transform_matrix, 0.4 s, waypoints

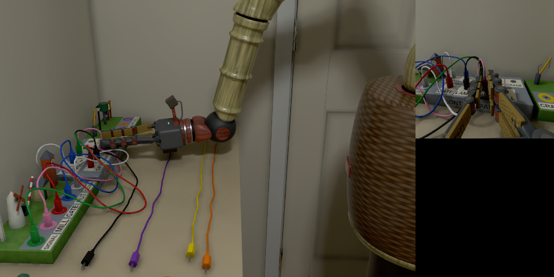R 769 27 61, 94 33 -7, 33 -94 1, 11. Base. Camera 342 902 433, 19 -91 -36, -98 -20 -1
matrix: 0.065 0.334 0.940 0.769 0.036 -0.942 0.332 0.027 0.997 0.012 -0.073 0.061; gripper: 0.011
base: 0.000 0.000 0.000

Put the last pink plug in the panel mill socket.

matrix: 0.111 0.340 0.934 0.761 0.041 -0.940 0.338 0.027 0.993 0.001 -0.118 0.044; gripper: 0.000
